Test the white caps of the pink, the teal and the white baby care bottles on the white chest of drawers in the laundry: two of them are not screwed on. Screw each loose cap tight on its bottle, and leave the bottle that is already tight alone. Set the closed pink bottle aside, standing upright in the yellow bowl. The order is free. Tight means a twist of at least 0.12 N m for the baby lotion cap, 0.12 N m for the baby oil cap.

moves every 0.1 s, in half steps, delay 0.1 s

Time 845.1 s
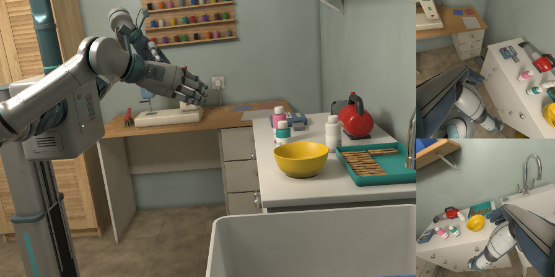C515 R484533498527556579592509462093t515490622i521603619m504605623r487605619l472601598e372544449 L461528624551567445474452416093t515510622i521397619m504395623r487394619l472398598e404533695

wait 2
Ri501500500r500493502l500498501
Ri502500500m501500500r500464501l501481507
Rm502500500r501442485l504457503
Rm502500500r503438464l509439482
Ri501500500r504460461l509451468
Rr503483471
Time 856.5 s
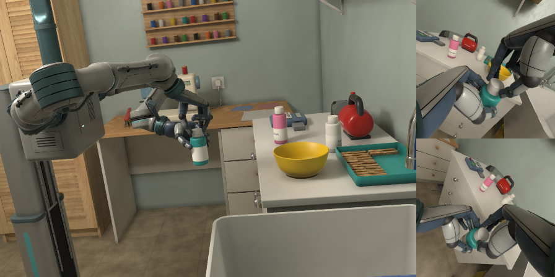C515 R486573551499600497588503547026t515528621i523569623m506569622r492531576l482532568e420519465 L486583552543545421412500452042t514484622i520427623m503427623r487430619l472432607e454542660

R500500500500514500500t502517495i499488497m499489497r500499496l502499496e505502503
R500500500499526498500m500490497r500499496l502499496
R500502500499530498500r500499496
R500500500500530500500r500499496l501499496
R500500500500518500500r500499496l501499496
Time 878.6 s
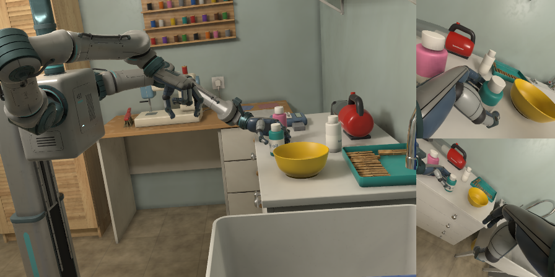C515 R480555530500600499599500484055t515513622i524583623m507582623r491532578l481532571e401501464 L551594580521543412403500477075t515499621i522409622m504409623r487410620l472413605e453540662

hold
L499500498
L497498497500492500500
L492494500498480500500
L486490505498464500500
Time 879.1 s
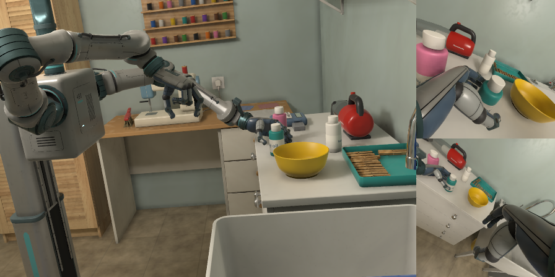C515 R480555530500600499599500484055t515513622i524583623m507582623r491532578l481532571e401501464 L551594579525543413404500472077t515498622i521407622m504406623r488406619l472406602e454533659

L481488510500452500500
L471480518502442500500
L457474525501434502500
L443466540501434502500
L442460556501440502500
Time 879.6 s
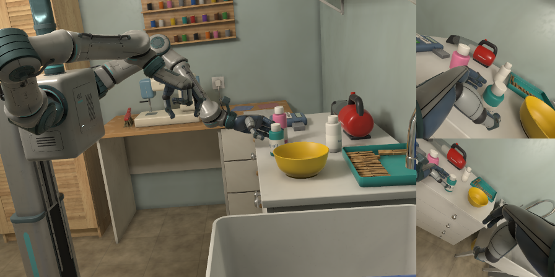C515 R480555530500600499599500484055t515513622i524583623m507582623r491532578l481532571e401501464 L543589586564543437430500429077t515498622i521407622m504407623r488406619l472406602e453509642

L472460582503458505500
L507464602504476507500
L523468604504488509500e465484562
L524474592504492509500e468490556
L518478570503494507500
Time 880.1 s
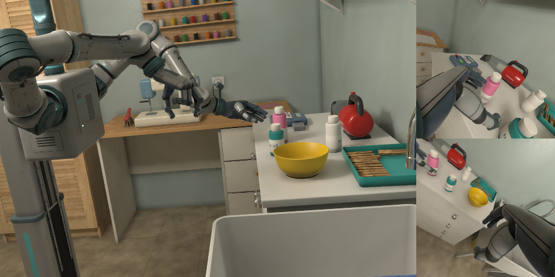C515 R480555530500600499599500484055t515513622i524583623m507582623r491532578l481532571e401501464 L541579612577549459454500411077t515498622i521407622m504407623r488406619l472407602e445501652

L512484544503496503500
L505492522
L503498505500498500500
hold
hold
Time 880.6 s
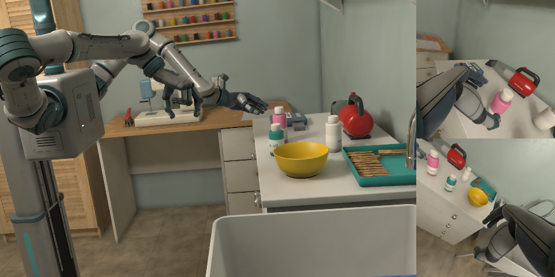C515 R480555530500600499599500484055t515513622i524583623m507582623r491532578l481532571e401501464 L544576620577551463456500410077t515498622i521407622m504407623r488406619l472407602e443500655

L523514491
L547528484
L558538479
L556538478
L541528481
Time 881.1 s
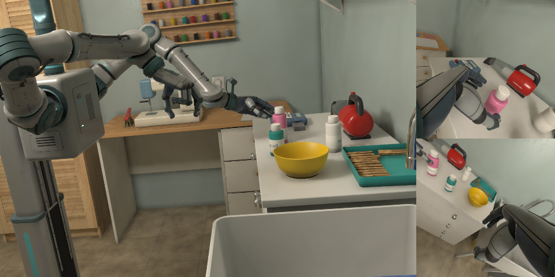C515 R480555530500600499599500484055t515513622i524583623m507582623r491532578l481532571e401501464 L554583617577551462456500410077t515498622i521407622m504407623r488406619l472407602e451508648

L526516488
L512506495
hold
hold
hold
Lt500489500i500519501m500512500r500512500l500510503
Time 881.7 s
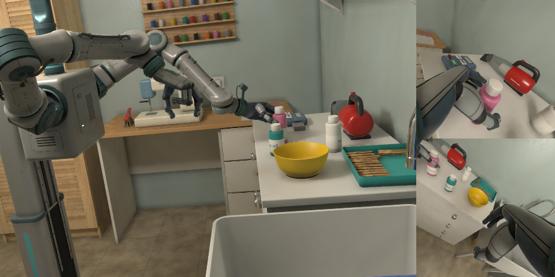C515 R480555530500600499599500484055t515513622i524583623m507582623r491532578l481532571e401501464 L559586614577551462456500410077t515498622i521407622m504407623r488406619l472407602e454511645

hold
Lt500489500i500516501m500512500r500511500l500509503
Lt500493500i500511500m500512500r500512500l500505502
Lt500495500i501500500m500512500r500512500l500506502
Lt500505500i500503500m500505500r500510500l500511502
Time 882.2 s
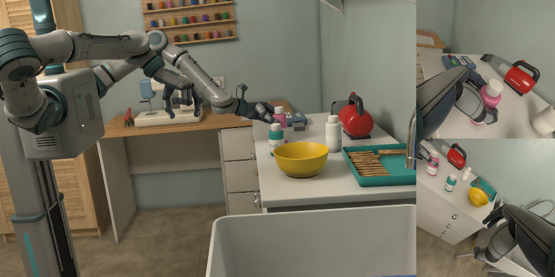C515 R480555530500600499599500484055t515513622i524583623m507582623r491532578l481532571e401501464 L559586614577551462456500410048t515487622i521426623m504423623r488423620l472418606e454511645

Lt500491499i500510498m500499499
Lt501476495i499518496m500502498
Lt503463490i499521495m500506497
Lt503466490r500504499
L500490500t503465488i499527494m500511498r500507498l500505500
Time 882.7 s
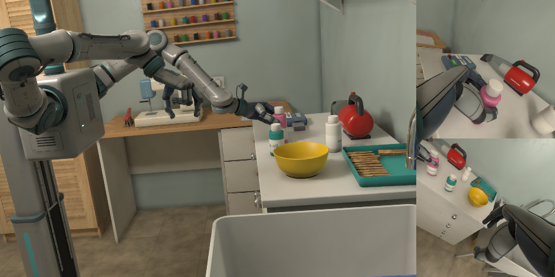C515 R480555530500600499599500484055t515513622i524583623m507582623r491532578l481532571e401501464 L559586614577551462456500410043t516484622i521427623m504426622r487429620l472428608e454511645

L498472500l500506500
L480460491500504500500i499528493
L444458476500510500500r501505499
L415468459500518500500
L402480444500522500500
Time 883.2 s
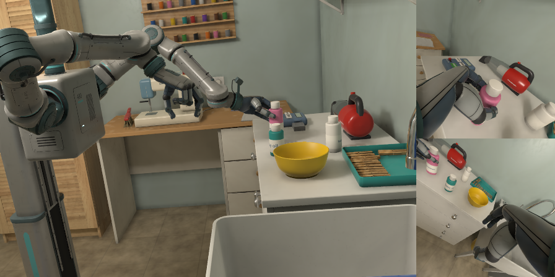C515 R480555530500600499599500484055t515513622i524583623m507582623r491532578l481532571e401501464 L553579612576552460453500412042t516485622i521428623m503427622r487431619l472434608e449504647

R501500506500494500500 L401492431500522500500
R505500515500484500500 L406502420500524500500
R508498529500470500500 L412508413498524500500
R511496542500456500500 L410510411498524500500
R513496550500448500500 L412510411500524500500t502466488i500526493r500504499
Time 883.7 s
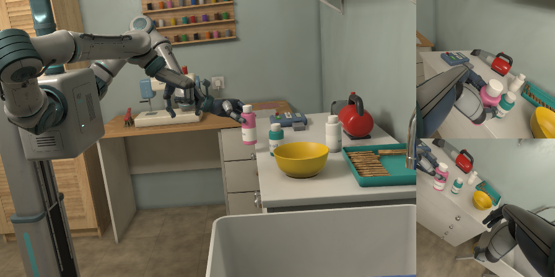C515 R481555534500600499600500501055t515513622i524583623m507582623r491532578l481532571e403502464 L524578590565551444434500425042t516485622i521428623m503428622r488431619l472434608e442496648

R513496557500444500500 L414510412500526500500
R514506555502448500500 L414510412498526500500
R512522552502456499500 L412512411498524501500
R508530543502472499500 L417510417500522502500t502467489i498525494m501509498
R506532528502488500500 L422508420500522500500
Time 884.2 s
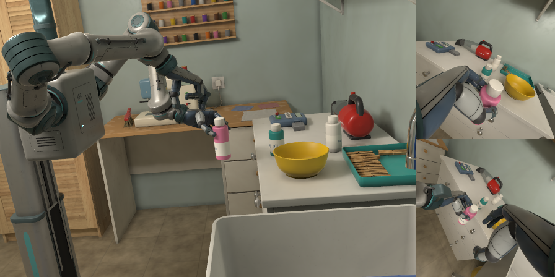C515 R485557549500600499589500545055t515513622i524583623m507582623r491532578l481532571e412504467 L499581566550551430419500441042t515485622i522429623m504427622r487431619l472434608e445493636

R501524515 L435506435500518500500
R499512506 L453506454500514500500t502468489i499525494r501503499
L473502473498508500500t502469490i499524494m500508497
Lt501470491i499523495
L498500500500502500500t501471491
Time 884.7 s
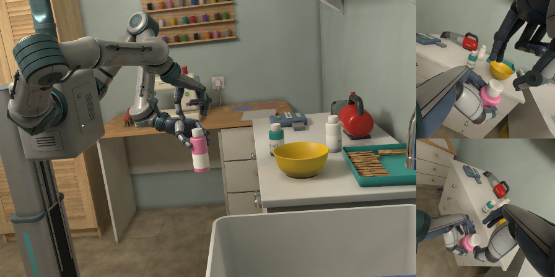C515 R485561552500600500588500548055t515513622i524583623m507582623r491532578l481532571e414505468 L486582553542551425413500452042t515485622i521428624m504427623r488431619l472434608e446494629

Lr500502500
Lt502471491
R501510496t500505500i500494500m500496500 Lm501508498
R502532490498500500500
R502548490m500495500
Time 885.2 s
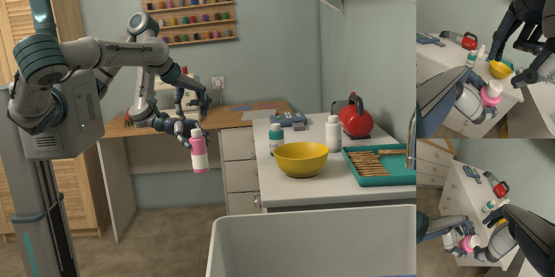C515 R485562552500600500588500548053t515513622i524581623m506582623r491532578l481532571e414505468 L486583553541551424412500452042t514485622i520428624m504427622r487430619l472434608e446494629

R501550494 Lt503472492i500523495m500508498r500504499
R499542498
R498524500t500497500m500501500 L500498500
R500510500t500505499i499495500m500496500r500499498l501500499
R500504500t500501500i500500501m500500501r500499500l501500500
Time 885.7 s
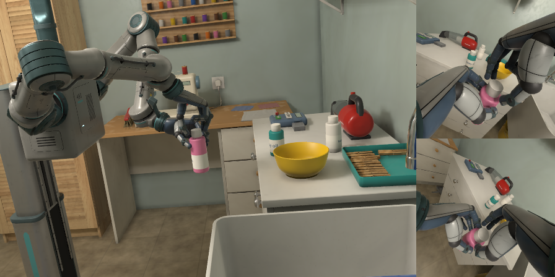C515 R485573550500600499588501548046t515517622i524577623m506577623r491532578l481532571e416508467 L486582553541551424412500452042t515485622i521428624m504427623r487431619l472434608e446494629

Rt500507499i500496500m500496500r500500499l501500499 L500500500
Rt500499500i500502500m500502500r500500501l500501501 Lt503470491r501503500
Rm500501500
Rt500509501i500488500m500488500
Rt500511500i500488500m500488500r500500499
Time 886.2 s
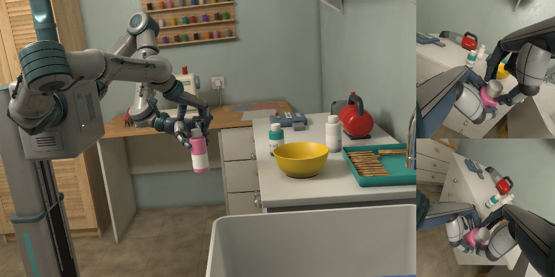C515 R485574550500600499588501548041t515520622i524575623m506576623r492531579l481532571e416509467 L486582553541551424412500452042t515485622i521428624m504427623r488431620l472434608e446494629

Rt500511500m500488500r500500499
Rt500501499m500499499
Rt500508497i499493499m500496498r500500498l501500499
Rt501516495i499490498m499492497r500499496l501499496
Rt502521493i498488497m499490496l502499496
Ri498487497r500499496l502499496
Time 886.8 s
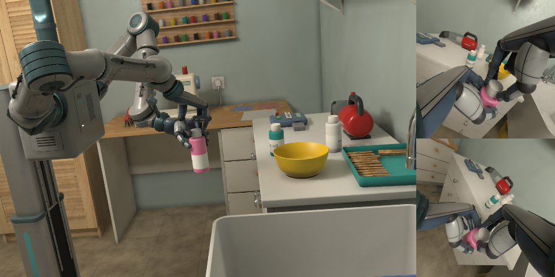C515 R486574550500600499588500548025t515527622i524566623m506566623r492531575l482532568e416508467 L486582552541551424412500452042t515485622i522428624m504427623r488431620l472434608e446494629

R500500500500508498500t502520493i498487497m500489496r500499496l502500496
R500500500500520498500r500499496l501499496
R498502500500528500500r500499496l501499496
R498502500500532500500r500499496l501499496
R500500500500526500500 Lt504470491r500504499
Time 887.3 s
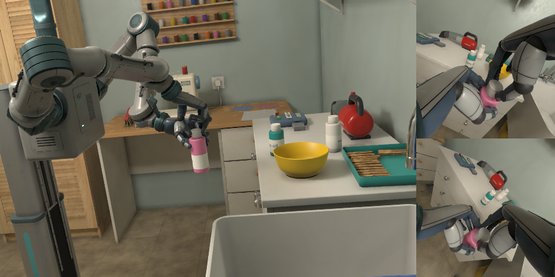C515 R486574550501600499594500533024t515527622i525566623m507566623r492529571l483531562e416506469 L486583552541551424412500452042t514485622i522428624m504427623r488431620l472434608e446494629

Rr500499496l500500497
hold
Rt503520493r500499496l500500498
hold
R500500500500508500500
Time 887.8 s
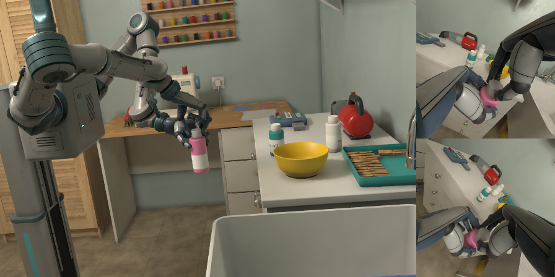C515 R486574550501600499597499525024t515527622i525566623m507566623r492528566l483530557e417504471 L486583552541551424412500452042t515485622i522428624m504427623r487431620l472434608e446494629

R500502500500524500500r500501498l500501500
R500502502500542500500
R500502502500558500500
R500502500500572500500t504520494i497487497r500501498l501500500e530468563
R498502500500582500500
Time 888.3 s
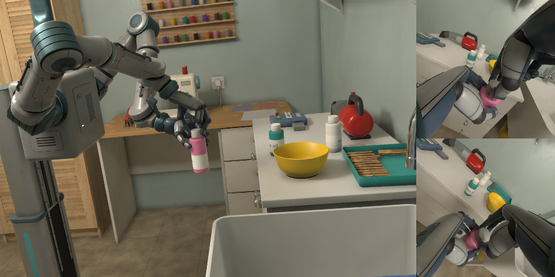C515 R486574550501600499598499481024t515527622i524566623m507566623r492529565l483531557e422498481 L486583552541551424412500452042t515485622i522428624m504427623r487431620l472434608e446494629

R498502501500586500500
R500502502500588500500
R500502502500586500500
R498502501500586500500 Lt505470490i499523494
R498504500500586502500
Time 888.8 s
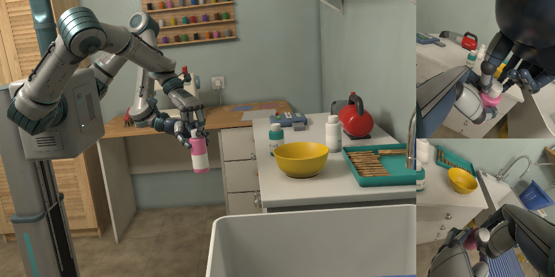C515 R485574550501600499552499415025t516527622i524566623m506566623r493529564l483531556e430493503 L486583553541551424412500452042t515485622i521429624m504427623r487431620l472434608e446494629

R500504500500586502500
R500504500500586500500 Lt505467489i498524494m501509497
R500504500502584500500 Lt505465487i498526493m501510497
R500502500502584500500 Lt505464487
R500502500500586500500t501521493m499491496
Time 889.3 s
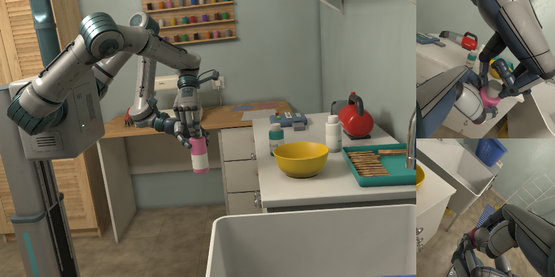C515 R485574550501600499473500404025t516526622i524566623m506565623r493529564l483531556e437498516 L486583553541551424412500452042t516485622i519428623m504428623r487431619l472434608e446494629

R500504500500588500500 Lm500510497
R500504498502586500500
R500502498504584501500
R500502498502586500500 Lt504466488i501525494m501509497
R500502498502586500500
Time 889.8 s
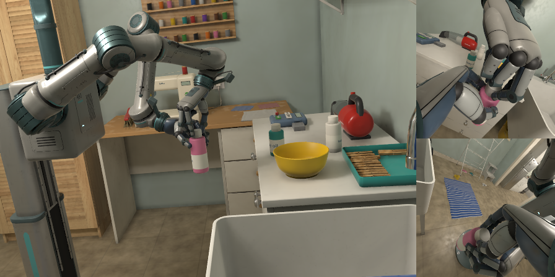C515 R485574551501600499411500455024t515526622i523566623m506565623r493529564l483531556e443507514 L486583553541551424412500452042t516485622i520428623m504428622r487432619l472434608e446494629

R502502499502586500500 Lt503467489
R502502499502586499500
R500502498502586499500 Lt503469490i499525494
R501502496502586499500
R500500498502588499500 Lt502469490m500508497
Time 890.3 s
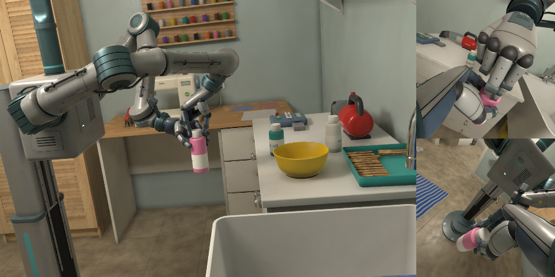C515 R486574551501600499406501534024t515527622i523566623m506566623r493529564l483531556e443518496 L486583553541551424412500452042t516485622i521428624m504427622r487432619l472434608e446494629

R500500498502588500500 Li499524494
R500500498502588500500
R500500498502584499500
R500500498502580499500 Lt503468490i500526494m501509498
R502498500502570500500t508520493m500489496 Lt503467488m501510497
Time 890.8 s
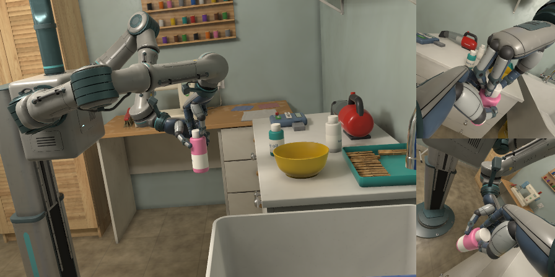C515 R486575550500600499459501591024t510527621i524565623m506567623r493529564l483531556e433524476 L486582552541551424412500453042t515484622i520428624m504427622r487431619l472434608e446494629

R502500500502560500500e466512459
R502500500500546498500
R502500499500534498500t512520493i498488497m499488496
R502498499500522500500 Lt503468489i499528493
hold
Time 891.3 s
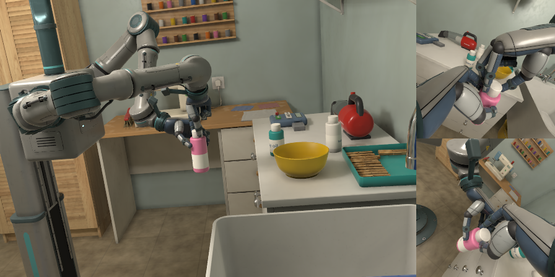C515 R486574550500600499496501600023t509528621i525564623m506567623r493529564l483531556e427525469 L486582552540551424412500453042t515483622i521427624m504426623r487430620l472434608e446494629

Rt515520493 Lt504469490i499528493
hold
R500500500
Rt516521493i497488497
R500500498500498500500t508511498i498494499m500494499
R502500499500494500500t499500500i499500500m500501500r500500501
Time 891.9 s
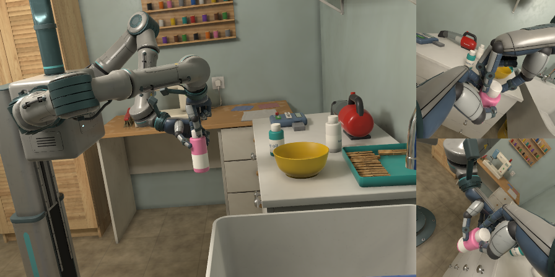C515 R486575550500600499496501600023t510528621i525564623m506566623r493529564l483531556e427525469 L486582552540551424412500453042t514484622i521427624m504426623r487430620l472434608e446494630

R502498500500492500500t499498500i500502500m500502500r500500501
R500496500500490500500t500496500i500504500m500504500r500500499
R500486500500492500500t503490499i500512499m500510499r500500503l500500502
R500470500t504486500i500518499m500514499r499501507l499500508 Lt503467488
R496452483500492500500t504489500i499514499m500510499r499501506l499500506 L507494497500498500500
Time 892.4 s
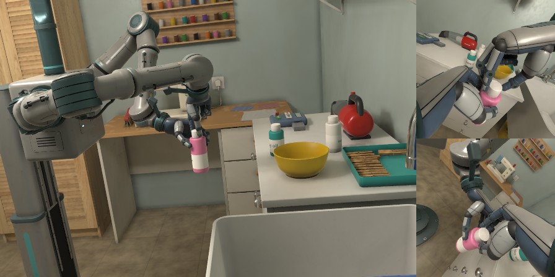C515 R486572550500600499489501599038t510521621i525573623m506574623r493529566l483531558e428524470 L486583552541551424412500453042t516484622i521428624m504427622r487431619l472434608e446494629

R488440454500480500500t504495501i499506500m500505500l499501509 L522486495500496500500
R483438422500468500500r500501503l500501506 L543474492500494500500
R477448398500456500500i499498500r500501503l500501506 L565460487500492500500
R476462392500446502500i499499500r499501503 L582448482500488500500
R478476400498440501500r499501503 L593442479500486500500
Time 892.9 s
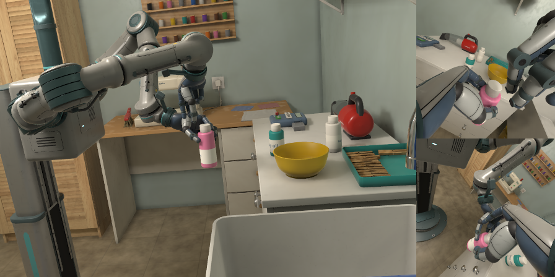C515 R482557532501600500462500592054t515513622i524582623m506582623r492531575l482531568e422519466 L498576550545551427415500448042t516484622i521428624m504427622r487431619l472434608e445493631

R486488429498444501500l500501502 L597442480502486500500
R493496468498452501500r500500502 L599442480500488500500t502467489
R499500494498468501500 L604450479500488500500
R501502502498486501500l501500501 L608462478500490500500
L613478475500492498500e533542465
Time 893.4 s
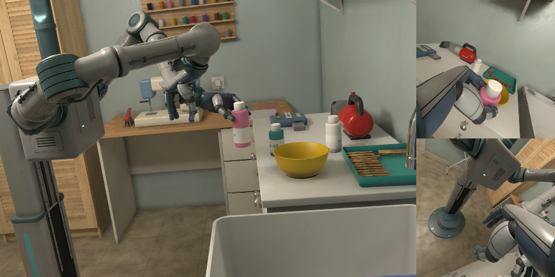C515 R479555520500600500428500569054t515513622i524582623m506582623r491531578l481532570e424515470 L525561544553552433422499438042t516484622i521428624m504427622r487431619l472434608e447495625

L615496476t502468490i499525494m500509498r500503500
L610512479
L599518482500498500500
L579516488t501469490r501504499
L558512491
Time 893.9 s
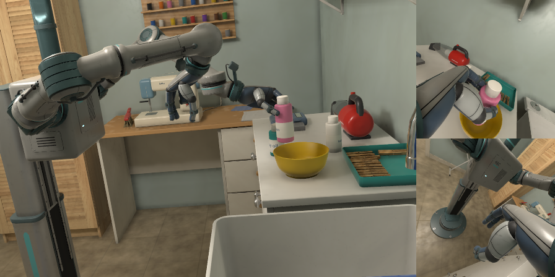C515 R479555520500600500428500569054t515513622i524582623m506582623r491531578l482532570e424515470 L554562537555552434423499436042t516484622i520428624m504427623r487431620l472434608e456512614

L532508493t501470490i500524494
L511504496
L500500500500500498500t501471491m500508497
hold
Lt502470490m500509497
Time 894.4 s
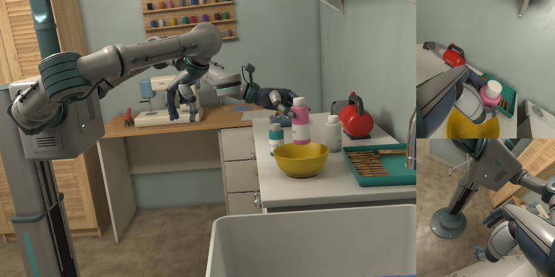C515 R479555520500600500428500569054t515513622i524582623m506582623r491531578l482532570e424515470 L561563536555552434423500436042t515485622i521428623m504427623r488431620l472434608e458516611

L501510496502500500500t502468489i499525494
L500526490504500501500t502466488
L499548487504500501500
L498568489504502501500
L497572493
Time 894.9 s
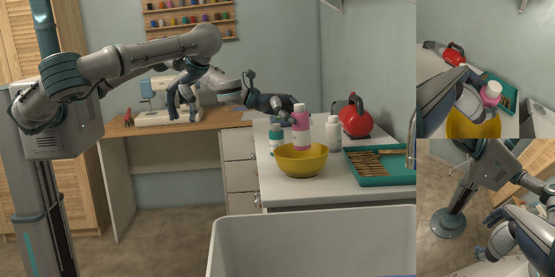C515 R479555520500600500428500569054t515513622i524582623m506582623r491531578l482532570e424515470 L561571534554553435423501436042t515485622i522428624m504427622r488431620l472434608e459521607

L499556498t502468489
L498538500
L498528501
L500518502
hold
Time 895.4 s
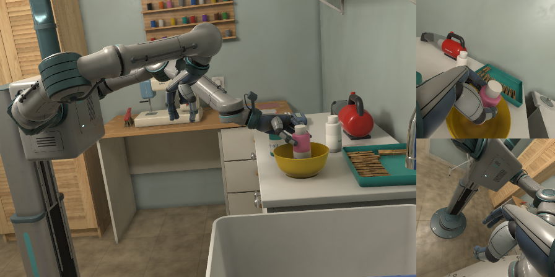C515 R479555520500600500428500569054t515513622i524582623m506582623r491531578l482532570e424515470 L560583533554554435423501436042t515485622i522428624m504427622r488431620l472434608e460527606

hold
hold
L500502498t501483497i499512498m500504499r500502500
L500500498t501500500i500499500m500501500r500501500
Lt500502500i500498500m500498500r500498500l500498500
Lt500503499i500496500m500496500r500495500l500495500
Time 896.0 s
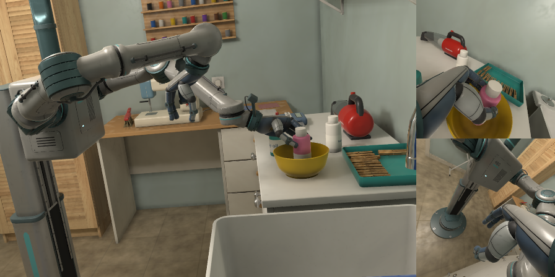C515 R479555520500600500428500569054t515513622i524582623m506582623r491531578l482532570e424515470 L561584533554554435423501436045t516487623i521427624m504427623r488431620l472434608e460528605

L500500500t499507499i500487499m500489500r500485499l499484498
Lt499514499i500479498m500482500r500483500l499479497
Lt499508499i500486498m500488500r500484499l500483496
Lt500502500i500495499r500491500l501490497
hold
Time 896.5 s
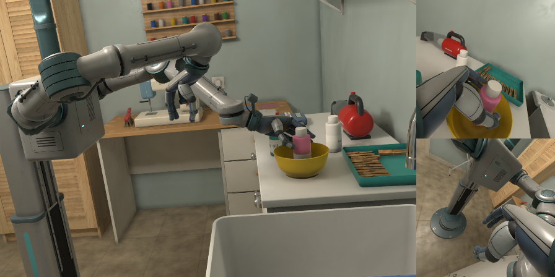C515 R479555520500600500428500569054t515513622i524582623m506582623r491531578l482532570e424515470 L561584533554554435423501436074t515498621i522408622m504410623r488412619l472412605e460528605

Ll500498499
L497494505t500499500
L489484512
L480468522
L472452532
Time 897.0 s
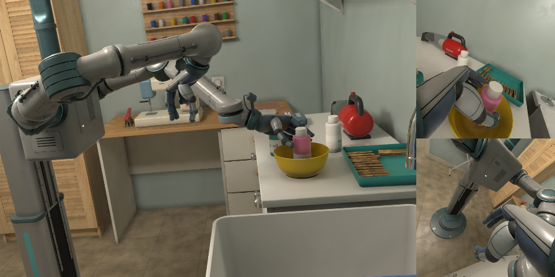C515 R479555520500600500428500569054t515513622i524582623m506582623r491531578l482532570e424515470 L559582535554554435423501436071t515495622i522409622m504410623r488409620l472409604e459522609

L463440545
L452436554
L447438559
L450448556
L460462546
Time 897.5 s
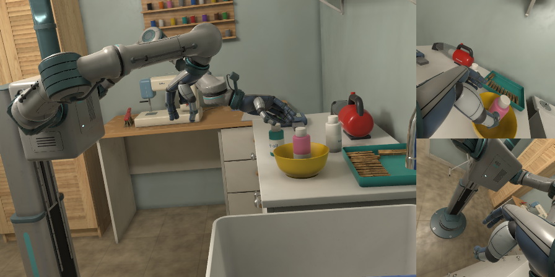C515 R479555520500600500428500569054t515513622i524582623m506582623r491531578l482532570e424515470 L549567548555554436423501436071t515495622i522409622m504410623r488409620l472409604e455506622

L473476535
L485486521
hold
hold
hold
